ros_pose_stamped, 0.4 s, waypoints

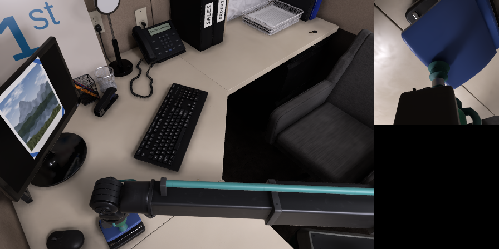R 993 75 817, 0 0 -100, 34 -94 0, 40. Camera 781 334 1563, 7 -67 -74, -99 -11 0
pose: {position: {x: 0.9929, y: 0.0746, z: 0.8168}, orientation: {x: 0.985, y: 0.174, z: 0.000, w: 0.000}}
gripper: {position: 0.0400}

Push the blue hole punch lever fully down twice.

pose: {position: {x: 0.9890, y: 0.0800, z: 0.7745}, orientation: {x: 0.985, y: 0.174, z: 0.000, w: 0.001}}
